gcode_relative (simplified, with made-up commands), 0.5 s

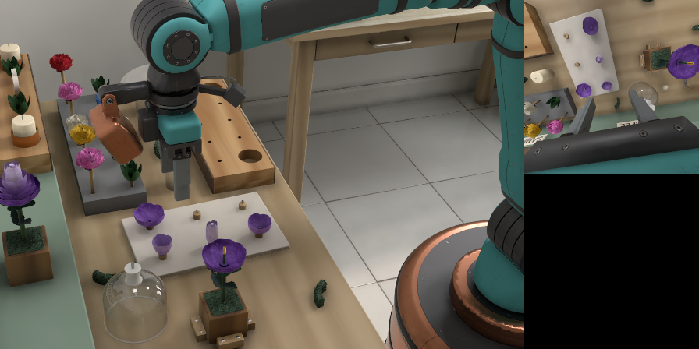R 771 239 172, 0 1 -100, -27 96 1, 60. Camera 765 1137 835, -11 -80 -59, -99 10 5

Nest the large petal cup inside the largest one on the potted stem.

G91 G1 X33.9 Y-68.8 Z-69.7 A-0.2 B0.0 C0.0 S59.8
